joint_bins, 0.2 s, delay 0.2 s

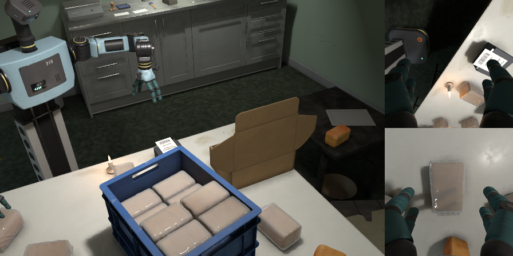R joints 84 77 -89 79 98 -89 -24, 452 -481 157, -7 14 -99, 90 44 0, 104, tips 18 -60 131, 19 60 131, -19 60 131, -19 -60 131. L joints 78 66 -65 106 93 -100 -136, 456 288 253, 1 -10 -99, 100 7 0, 112, tips 18 66 131, 19 -66 131, -19 -66 131, -19 66 131. Torso joints 724. Base. Camera 1602 -653 1064, -56 60 -57, 76 65 -6

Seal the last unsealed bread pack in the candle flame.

118 124 125 124 126 142 128 238 128 128 128 128 128 128 128 128 128 128 128 128 128 128 128 128 128 128 128 255 128 128 128 128 128 128 128 128 128 128 128 128 128 128 128 128
